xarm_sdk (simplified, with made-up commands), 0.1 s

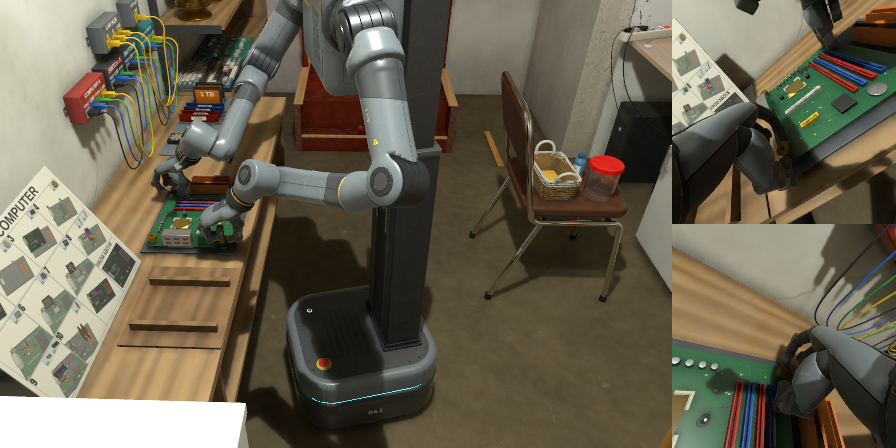R 504 -81 29, 0 -1 -100, 76 -65 1, 12, tips 16 26 107, 26 65 109, 6 44 69, -13 41 61. L 394 153 30, 0 0 -100, -96 27 0, 12, tips 17 -26 108, 26 -65 109, 6 -44 66, -13 -40 59. Base. Camera 365 1248 872, -18 -78 -60, -97 23 0
right.set_servo_cartesian([504.2, -81.3, 28.7, 179.7, 0.5, 49.8])
right.set_gripper_position(103)
right.move_thumb(15.8, 26.4, 107.3)
right.move_index(25.6, 64.9, 108.9)
right.move_middle(5.6, 44.1, 68.6)
right.move_ring(-13.3, 40.5, 60.8)
left.set_servo_cartesian([393.5, 152.5, 29.8, -179.9, 0.2, -105.7])
left.set_gripper_position(107)
left.move_thumb(16.6, -26.0, 107.6)
left.move_index(25.6, -65.3, 108.6)
left.move_middle(5.6, -43.8, 66.4)
left.move_ring(-13.3, -40.4, 58.6)
base.move(0.0, 0.0, 0.0)

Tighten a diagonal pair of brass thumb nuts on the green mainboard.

right.set_servo_cartesian([506.8, -81.8, 29.0, 179.7, 0.1, 76.7])
right.set_gripper_position(128)
right.move_thumb(15.9, 24.6, 107.8)
right.move_index(25.5, 67.3, 108.8)
right.move_middle(5.6, 44.1, 70.6)
right.move_ring(-13.2, 40.5, 62.8)
left.set_servo_cartesian([392.8, 153.7, 29.9, -179.8, 0.4, -78.2])
left.set_gripper_position(116)
left.move_thumb(16.7, -25.9, 107.7)
left.move_index(25.6, -66.8, 108.6)
left.move_middle(5.6, -43.8, 68.4)
left.move_ring(-13.3, -40.4, 60.6)
base.move(0.1, 0.0, 0.0)
